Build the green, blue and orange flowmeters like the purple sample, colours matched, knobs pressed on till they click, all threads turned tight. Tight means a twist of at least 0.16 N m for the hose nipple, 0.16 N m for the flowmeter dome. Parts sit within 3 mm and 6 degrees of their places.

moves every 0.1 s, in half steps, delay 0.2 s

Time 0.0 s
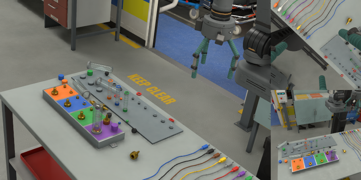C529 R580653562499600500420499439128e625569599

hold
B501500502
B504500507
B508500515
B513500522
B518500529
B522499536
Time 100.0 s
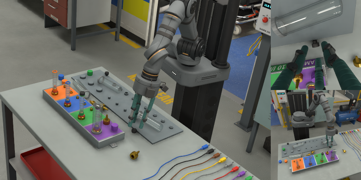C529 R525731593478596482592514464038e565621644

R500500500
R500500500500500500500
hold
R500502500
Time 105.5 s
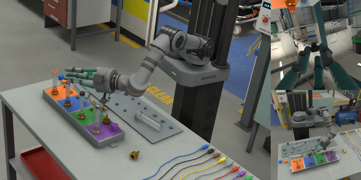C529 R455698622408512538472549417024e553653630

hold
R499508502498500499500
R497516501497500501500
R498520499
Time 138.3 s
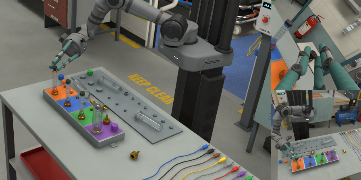C529 R438701645463517409494401484024e497640703

hold
R500500500501500498500
hold
hold
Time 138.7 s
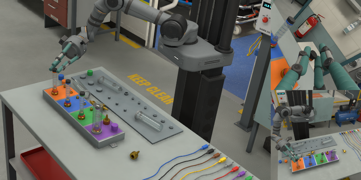C529 R438703645463517409494401484024e496641703

R500500500500500500517e505504498
hold
hold
R500500500
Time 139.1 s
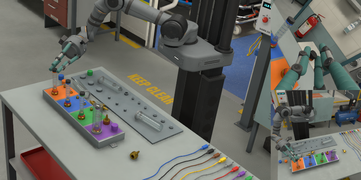C529 R438703645463517409494402484029e497642703

hold
hold
R500500500503500499500
R499500497518500492500
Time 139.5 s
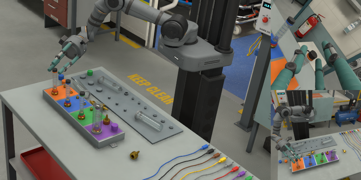C529 R438703645463517409494401484041e497641703

R500498494538498484500
R501498492551498479500
R498500493559500473500
R498502495564500473500
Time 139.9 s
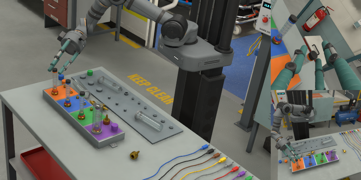C529 R438702644467542416484409461041e501628697

R496502499561500474500
R496500500550502480500
R496502500537502486500
R500502500533500487500
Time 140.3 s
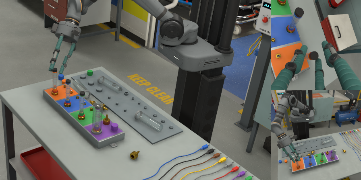C529 R437703643477579443470439426041e504614685

R500502500531500486500
R500502500531502486500
R501504503531502486500
R501504503531500486500
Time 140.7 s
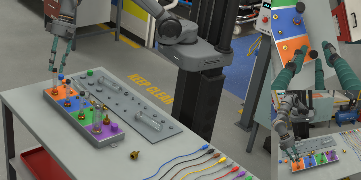C529 R437703643486592464465462414041e502614678

R499502504533500487500
R500502504535500486500
R500502504535500486500
R500502504524500492500
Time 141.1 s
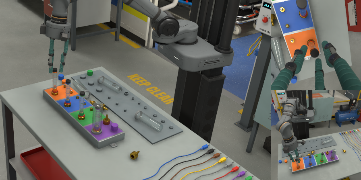C529 R437703644496599489462488408041e495621671

hold
hold
hold
R501500498499500497486
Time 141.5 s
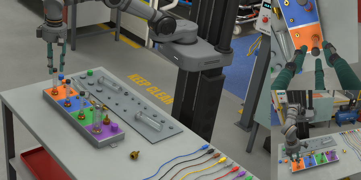C529 R437703644499600500462499408041e492626667

hold
R503500499
R502500501
R500500500499500502489
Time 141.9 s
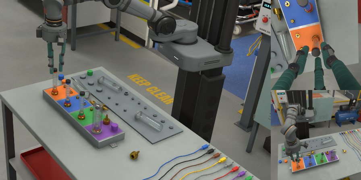C529 R437703644500600499462499408027e491626668

hold
hold
hold
hold
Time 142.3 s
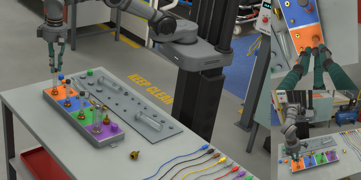C529 R437703644499600499462499408020e492626668

R500500500500498500494
R500502500
R500506500
R500510500
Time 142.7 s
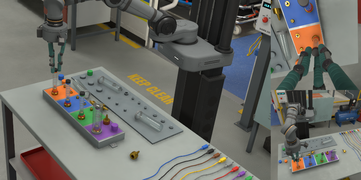C529 R437703644499600499463499407019e492626668

R500514500
R500514500
hold
hold
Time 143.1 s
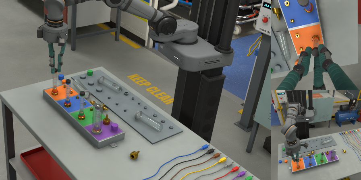C529 R437704644499600499463498407019e492626667

R500514500501502498510
hold
R500514500501500498500
hold
R501498498
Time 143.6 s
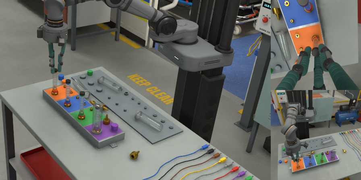C529 R437704644499600499462498407028e492626667

R501476498501500498500
R504464501503498499540
R512466507500492500540
R529484513500486500540
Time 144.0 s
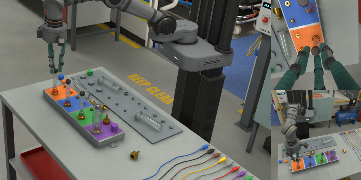C529 R437701644500600500463500407029e492626668

R552510522501480498540
R570528531500476500534
R582536537500472500500
R590538540501470498500
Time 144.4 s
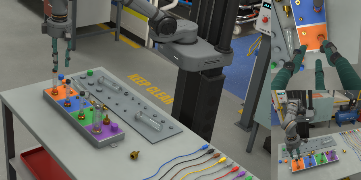C529 R446700648500600500474500403055e501614670

R590542540501470498500
R588542540501470498500e553472507
R590540540503470499500
R592540539503468499500
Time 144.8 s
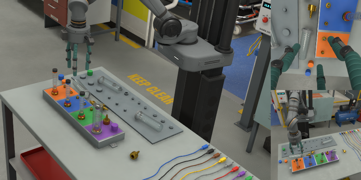C529 R464709656499600499497499400076e515605672

R588540540501470498500
R585540541503472499500
R584538538504476500500
R573532532506484502500
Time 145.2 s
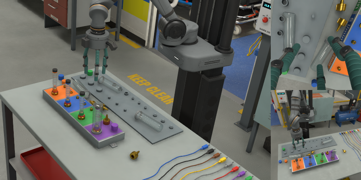C529 R483718666499600499520499402076e524600675

R553524524507492505500
R529514515507498503500
R511506506
hold
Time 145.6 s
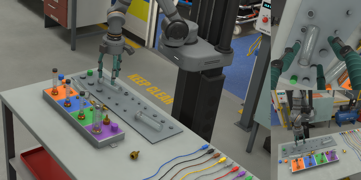C529 R497725672496600503531504405076e528599675

R500500500
R500500500500500500500
hold
hold
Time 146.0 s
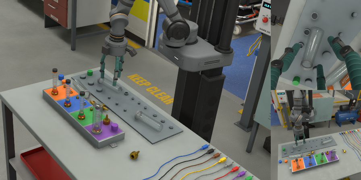C529 R498725673496600504530505405076e528599675

R501510498
R501522498
R500534500
R499538502
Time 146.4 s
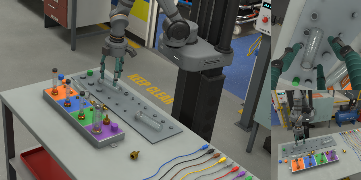C529 R498727672496600504530505405076e526601674

R499532502
R497524501
R498514499
R500506500
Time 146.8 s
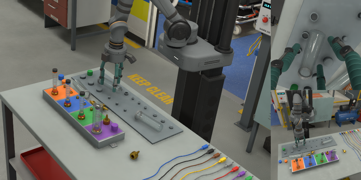C529 R498735673496600504530505405076e521606673

hold
hold
R500500500500500500473
hold
